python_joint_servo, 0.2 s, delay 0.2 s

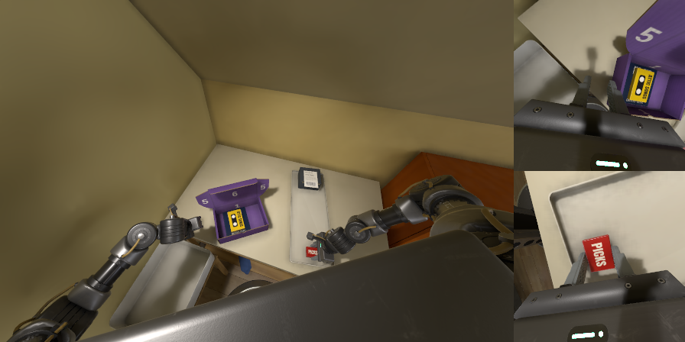R joints 42 53 -119 101 -11 -28 47, 257 -322 22, 8 21 -97, 93 -37 0, 44. L joints 17 29 -43 104 -48 -65 102, 468 178 138, 43 -11 -90, 6 -99 14, 30. Torso joints 947. Base. Camera 124 -18 876, 61 -15 -78, -24 -97 0
right.servo_j([0.741, 0.923, -2.074, 1.756, -0.185, -0.490, 0.822])
right.gripper.move(0.044)
left.servo_j([0.304, 0.501, -0.749, 1.808, -0.845, -1.131, 1.775])
left.gripper.move(0.030)
torso.move(0.947)
base.move(0.000, 0.000, 0.000)

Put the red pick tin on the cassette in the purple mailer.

right.servo_j([0.817, 0.999, -2.097, 1.897, -0.235, -0.539, 0.846])
right.gripper.move(0.040)
left.servo_j([0.304, 0.501, -0.747, 1.810, -0.849, -1.132, 1.778])
